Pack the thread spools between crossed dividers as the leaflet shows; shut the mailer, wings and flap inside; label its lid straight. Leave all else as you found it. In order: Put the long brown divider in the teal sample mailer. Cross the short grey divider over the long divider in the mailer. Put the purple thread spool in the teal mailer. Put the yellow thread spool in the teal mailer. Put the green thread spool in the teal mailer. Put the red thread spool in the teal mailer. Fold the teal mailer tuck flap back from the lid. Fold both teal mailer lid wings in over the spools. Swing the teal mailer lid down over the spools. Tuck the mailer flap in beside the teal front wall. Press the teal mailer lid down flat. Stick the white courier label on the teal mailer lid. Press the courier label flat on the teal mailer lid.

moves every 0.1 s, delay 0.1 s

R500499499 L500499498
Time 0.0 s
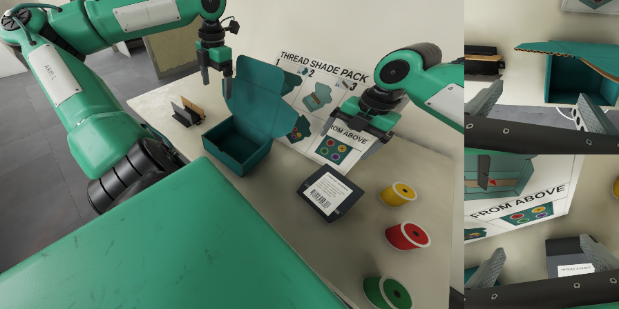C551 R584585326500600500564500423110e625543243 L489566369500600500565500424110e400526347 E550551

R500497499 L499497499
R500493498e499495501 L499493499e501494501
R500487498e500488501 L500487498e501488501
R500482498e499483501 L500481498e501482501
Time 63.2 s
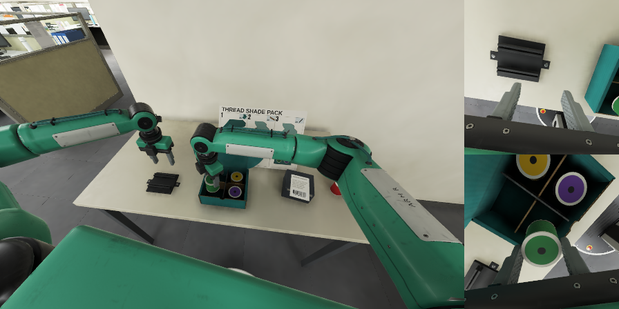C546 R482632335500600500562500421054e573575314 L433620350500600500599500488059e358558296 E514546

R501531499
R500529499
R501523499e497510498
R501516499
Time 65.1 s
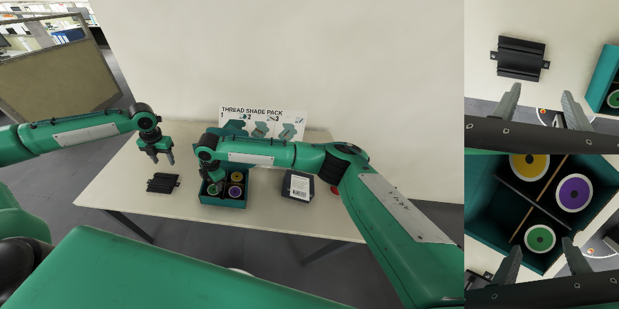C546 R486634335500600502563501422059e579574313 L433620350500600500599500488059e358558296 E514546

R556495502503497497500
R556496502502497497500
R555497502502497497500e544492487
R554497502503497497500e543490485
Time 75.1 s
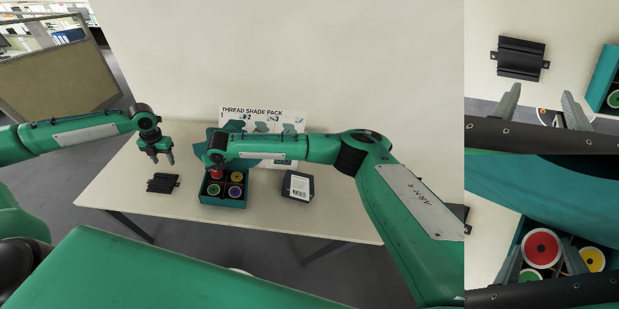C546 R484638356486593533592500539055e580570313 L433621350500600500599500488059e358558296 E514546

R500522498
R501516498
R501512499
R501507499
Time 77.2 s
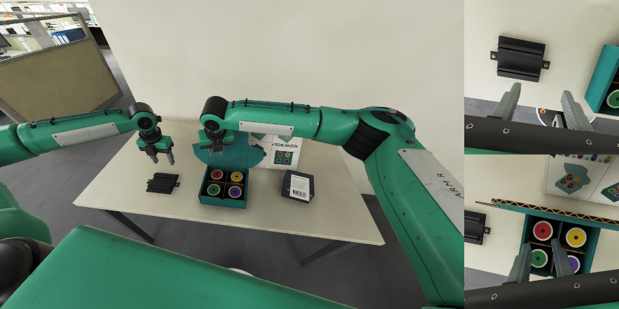C546 R487603353492596525598503520011e581551314 L433620350500600500599500488059e358558296 E514546

R504449494494509500500e495473498
R505450495495510499500
R507453498494511499500
R512468510494511499500
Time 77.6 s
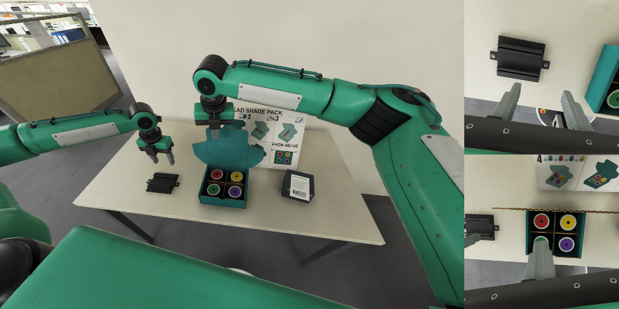C546 R488582352496598517600503505000e579539313 L433620350500600500599500488059e358558296 E514546

R518484522494511499500
R519498527495510499500
R516506523497507499500
R511507515499504499500
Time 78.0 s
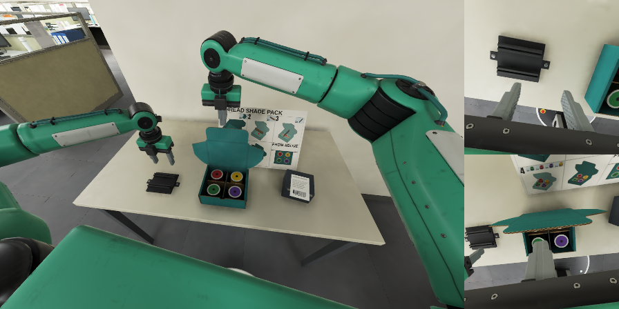C546 R495579362499600510600502491000e577539313 L433620350500600500599500488059e358558296 E514546

R507503509499502499500
R504501503500501499500
hold
hold
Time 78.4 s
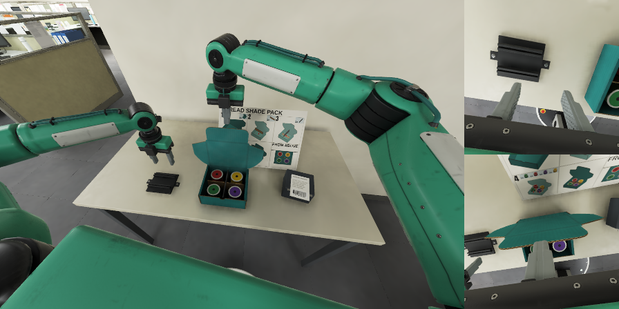C546 R497581365501600509599501488000e577540313 L433620350500600500599500488059e358558296 E514546

hold
R500508499
R500515498e500506501
R500513495
R500506493
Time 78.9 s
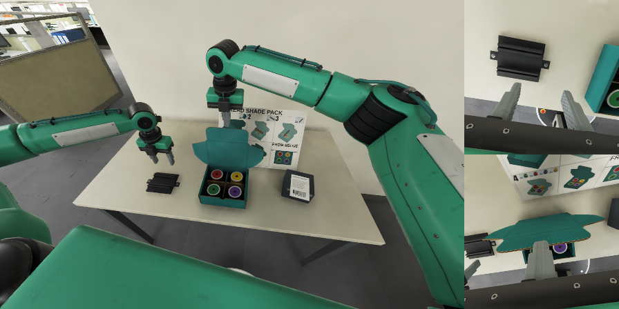C546 R497584365501600509599500488000e577541314 L433620350500600500599500488059e358558296 E514546

R500503487
R499502483
R499504480
R499507478
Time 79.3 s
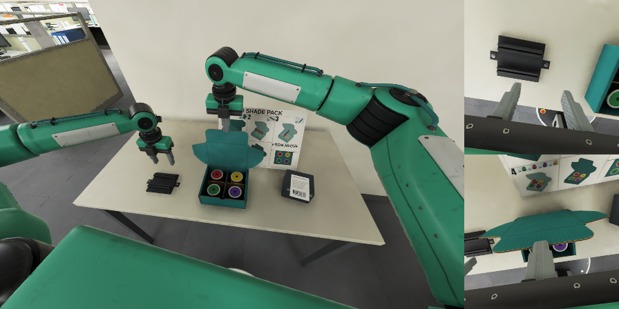C546 R496587360500600510599501488000e579542314 L433620350500600500599500488059e358558296 E514546

R498512475
R498517475
R499524479
R500529485e504515501
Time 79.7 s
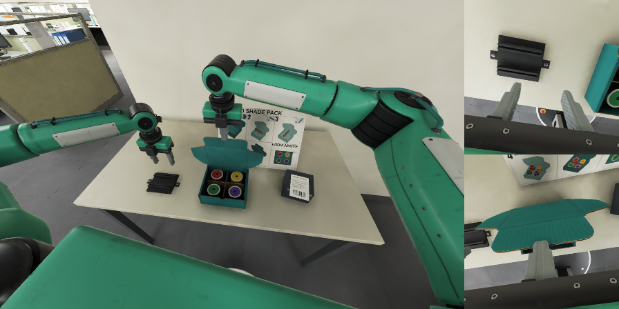C546 R495590350500599510599501488000e583545314 L433620351500600500599500488059e358558297 E514546

R500529490e502513501
R500527491e501513501
R501525494
R501523499
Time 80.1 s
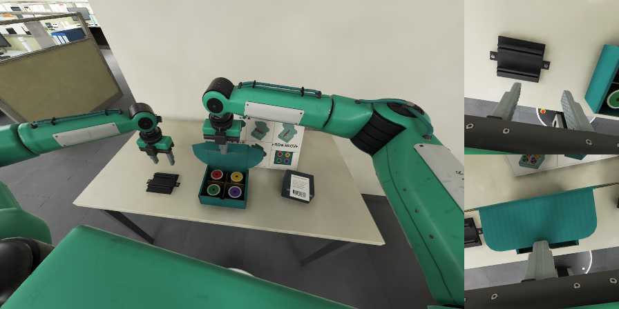C546 R494602345500600509599501489000e584551314 L433621350500600500599500488059e358558296 E514546

R502522504
R502519507
R502511504
hold
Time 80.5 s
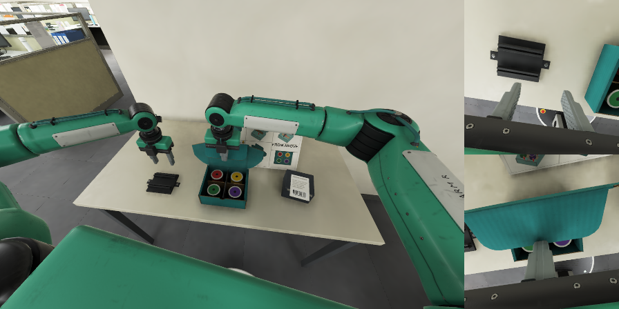C546 R495611347500600509599501488000e584555314 L433621350500600500599500488059e358558296 E514546

R501500499
hold
R501498498
R501488495
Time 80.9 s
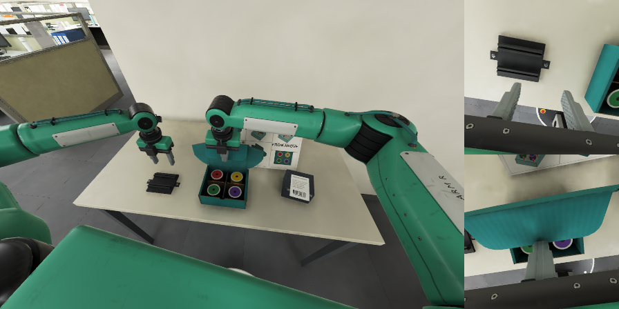C546 R495611347500600509599501488000e584555314 L433620350500600500599500488059e358558297 E514546

R501476493
R501463498e499479499
R505457503
R521464504498500501500
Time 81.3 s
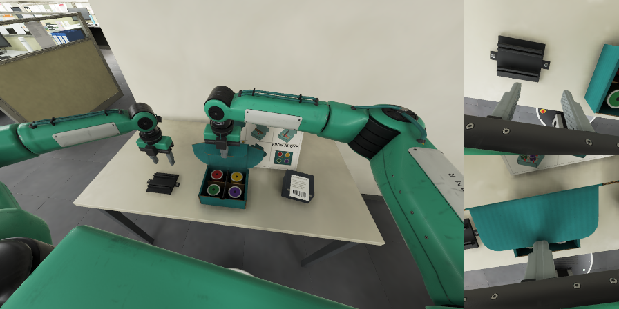C546 R495599346500600509599501488000e584547313 L433621350500600500599500488059e358558296 E514546

R538478502496500502500
R549487501495500502500
R551491499495500502540
R550491498496500502540e539502485
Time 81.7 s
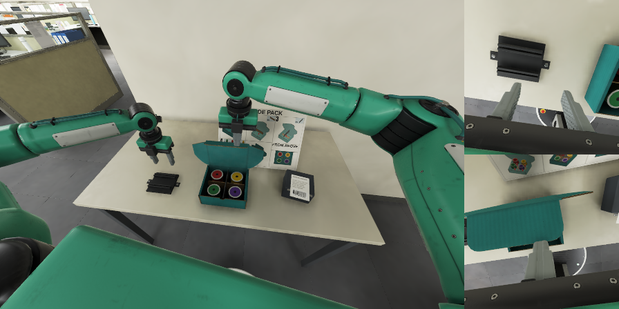C546 R509591348498600505599502488000e596546310 L433621350500600500599500488059e358558296 E514546

R550491498496500501540e538500483
R550491499495500501540e534500483
R550493499495500502540e531503483
R551498500495500502540e530506482
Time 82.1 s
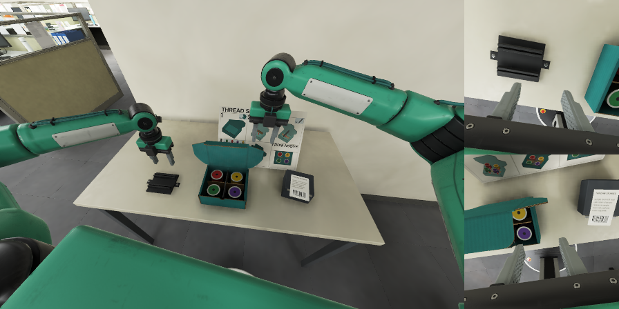C546 R531587348496600498599504488061e613547303 L432621350500600500599500488059e357558296 E514546

R550505501494499502530e528509482
R541518503493499503500
R532531505493500503500 L501499500499500500540
R519541507494500502500 L503502508496500499540
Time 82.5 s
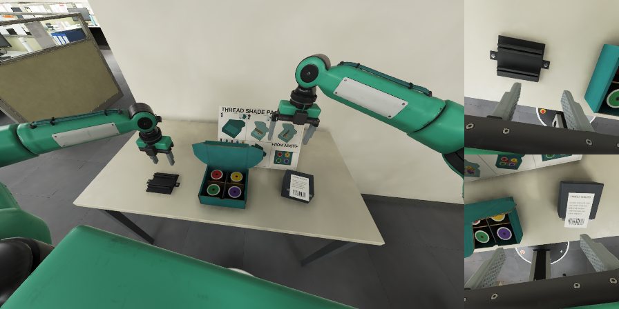C546 R551590349491599489599507489110e625551295 L432620351500600500599500488059e357558296 E514546

R508546508495500502500 L506504517493500498540
R501548509496500502500 L509505525489500497523
R499546508496500501500e490523506 L511505529487501496500
R498538505497500501500e490517506 L511505526489501497500
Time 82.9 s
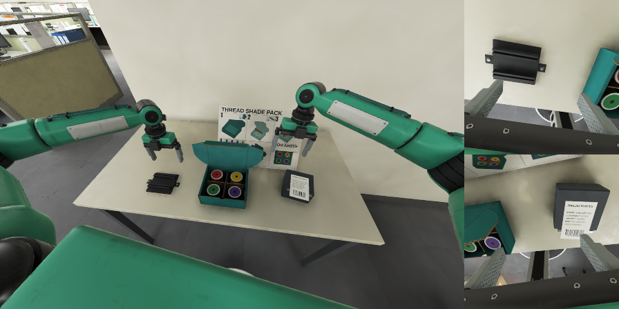C546 R556612353488597480599510488110e624565295 L435622359503599486599495488110e365559307 E514546

R499530503498500501500e492515504 L508504521491501498500
R500520502499500501500e493511504 L506501513494500498500
R500512501 L504500507496500499500
R500504500500500500500 L502500503
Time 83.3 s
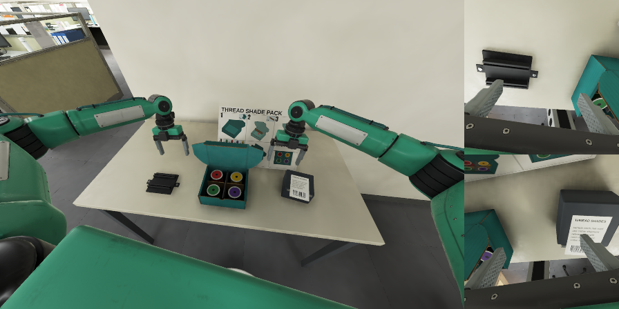C546 R555624355487596476599511488110e622569296 L438624368507596473599490488110e371560315 E514546

hold
hold
R501499498
R500499498
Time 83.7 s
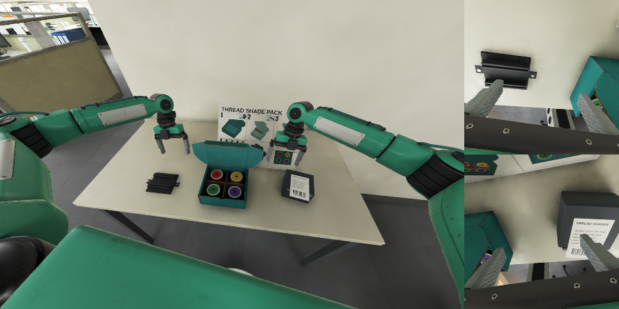C546 R555625355487596476599510488110e622570296 L438624368507596473599490488110e372560315 E514546

R497500499 L504498498
R494500500500500501500 L507498498
R492499499 L508499497
R492499497 L508499495
